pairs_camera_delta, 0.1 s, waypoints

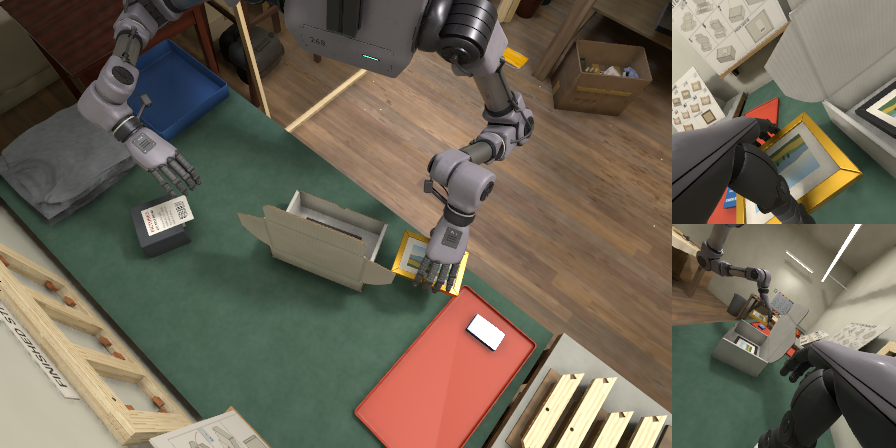R -362 -111 1000, 25 60 76, 76 37 -53, 75, tips 15 2 124, 25 92 125, 5 92 125, -15 92 122, -37 89 109. L 222 78 1000, -1 39 92, 37 -86 36, 96, tips 19 5 125, 28 -123 114, 5 -122 117, -18 -121 113, -42 -113 95. Base. Camera 1047, 3 -43 -90

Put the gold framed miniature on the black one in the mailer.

R: position x=-2 y=-1 z=+0 grip=-1 thumb thumb_x=-1 thumb_y=+0 thumb_z=+0 index index_x=+0 index_y=+0 index_z=+0 middle middle_x=+0 middle_y=+0 middle_z=+0 ring ring_x=+0 ring_y=+0 ring_z=+0 little little_x=+0 little_y=+0 little_z=+0 | L: position x=-1 y=+0 z=+0 rotation rx=+0.0 ry=-0.1 rz=+0.4 grip=-1 thumb thumb_x=+1 thumb_y=-16 thumb_z=+3 index index_x=-1 index_y=+6 index_z=+3 middle middle_x=+0 middle_y=+4 middle_z=+2 ring ring_x=+0 ring_y=+2 ring_z=+1 little little_x=+0 little_y=-1 little_z=-1 | base forward=-1 left=-83 turn_left=-0.1
